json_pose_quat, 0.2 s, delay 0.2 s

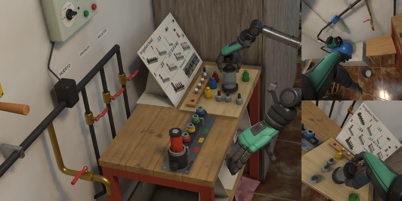R 390 -534 888, 2 0 -100, 96 -28 2, 50, tips 15 14 124, 24 80 126, 7 79 125, -10 40 61, -21 40 55. L 428 305 1075, 0 0 -100, -99 -17 0, 96, tips 15 12 123, 21 -106 124, 4 -106 125, -13 -107 122, -28 -104 102. Base. Camera 594 1346 1970, 7 -84 -54, -99 -1 -11
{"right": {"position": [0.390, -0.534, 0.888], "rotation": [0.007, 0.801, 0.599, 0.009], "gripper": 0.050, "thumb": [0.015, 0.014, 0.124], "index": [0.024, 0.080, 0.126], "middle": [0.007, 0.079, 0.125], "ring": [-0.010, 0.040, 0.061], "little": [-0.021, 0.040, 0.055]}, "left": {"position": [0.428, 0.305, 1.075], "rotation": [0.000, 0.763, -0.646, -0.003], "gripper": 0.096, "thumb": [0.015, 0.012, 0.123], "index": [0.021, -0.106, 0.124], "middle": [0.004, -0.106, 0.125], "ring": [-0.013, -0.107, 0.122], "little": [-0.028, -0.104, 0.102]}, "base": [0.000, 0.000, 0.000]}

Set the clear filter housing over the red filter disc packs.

{"right": {"position": [0.423, -0.472, 0.946], "rotation": [0.007, 0.720, 0.693, 0.011], "gripper": 0.036, "thumb": [0.016, 0.034, 0.120], "index": [0.023, 0.068, 0.124], "middle": [0.006, 0.068, 0.123], "ring": [-0.010, 0.041, 0.058], "little": [-0.021, 0.041, 0.052]}}
